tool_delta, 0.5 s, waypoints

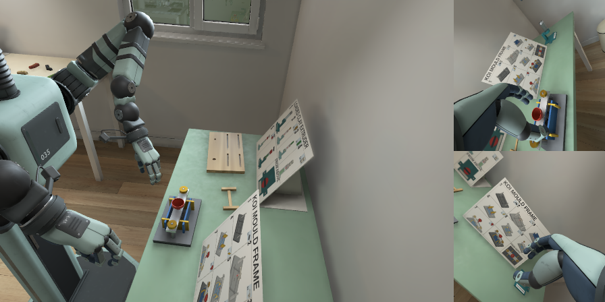R -205 463 284, 1 100 0, 99 -1 -11, 34, tips 12 16 104, 20 63 105, 5 63 105, -8 34 55. L -213 588 638, 1 100 -2, -71 2 71, 55, tips 12 -6 104, 19 -73 105, 5 -73 105, -9 -34 55. Base. Camera 792, 3 60 80, 100 -6 0

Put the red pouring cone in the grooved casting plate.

done
